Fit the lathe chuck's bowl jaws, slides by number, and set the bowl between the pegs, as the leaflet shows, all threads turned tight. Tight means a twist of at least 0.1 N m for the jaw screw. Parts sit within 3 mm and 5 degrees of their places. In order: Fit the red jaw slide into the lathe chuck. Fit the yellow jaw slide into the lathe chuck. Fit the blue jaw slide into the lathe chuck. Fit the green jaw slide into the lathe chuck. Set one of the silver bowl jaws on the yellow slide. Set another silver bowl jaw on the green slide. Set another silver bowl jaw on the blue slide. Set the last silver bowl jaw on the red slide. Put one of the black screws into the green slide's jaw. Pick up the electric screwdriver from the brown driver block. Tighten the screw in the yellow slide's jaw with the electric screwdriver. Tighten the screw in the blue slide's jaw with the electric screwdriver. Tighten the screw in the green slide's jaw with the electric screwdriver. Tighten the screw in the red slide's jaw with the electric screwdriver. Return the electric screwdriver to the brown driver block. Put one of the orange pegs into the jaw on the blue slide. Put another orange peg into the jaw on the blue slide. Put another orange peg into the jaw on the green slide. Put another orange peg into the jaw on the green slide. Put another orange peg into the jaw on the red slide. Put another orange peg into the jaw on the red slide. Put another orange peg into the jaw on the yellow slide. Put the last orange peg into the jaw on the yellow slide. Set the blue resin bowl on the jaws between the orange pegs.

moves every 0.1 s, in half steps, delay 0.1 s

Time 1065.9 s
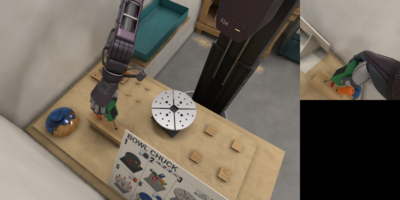C559 R469645331495600504444501417036t513514605i518563606m503563605r490563602l477559592e499584412

R504510501
R504510501
R506508499
R506508499
R504508501
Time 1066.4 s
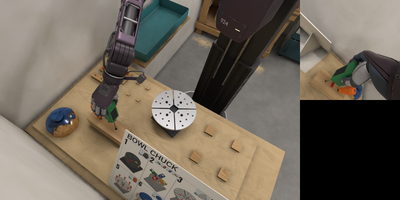C559 R469648331495600504445501417036t513514605i518563606m503563605r490563602l477559592e499585411

R504510501
R504510501e494520501
R504510501
R502506502
hold
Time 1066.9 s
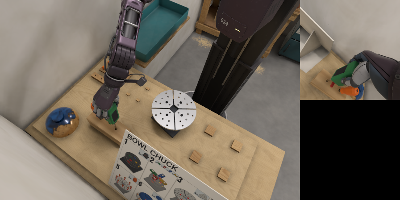C559 R469651330495600504444501417036t513514605i518563606m503563605r490563602l477559592e498588412

hold
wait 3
R504494501
hold
hold
hold
